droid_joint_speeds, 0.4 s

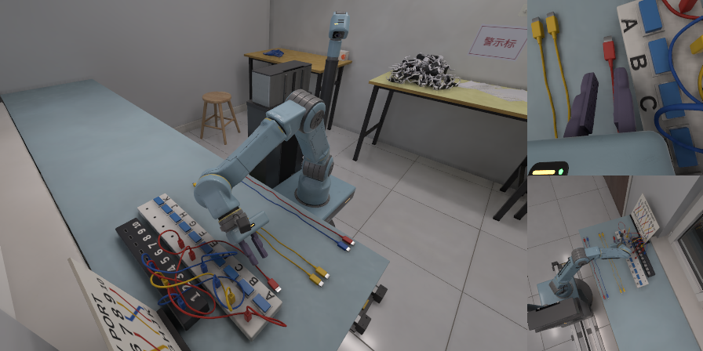R joints 74 32 -19 88 40 90 40, 240 -553 60, 79 -5 -61, -6 -100 1, 19. Torso joints 176. Base. Camera 478 -782 555, -55 58 -60, 72 70 2

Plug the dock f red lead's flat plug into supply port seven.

[-0.02, 0.05, 0.01, 0.08, 0.11, -0.09, -0.04, 0.74, 0.000, 0.000, 0.000, 0.000]
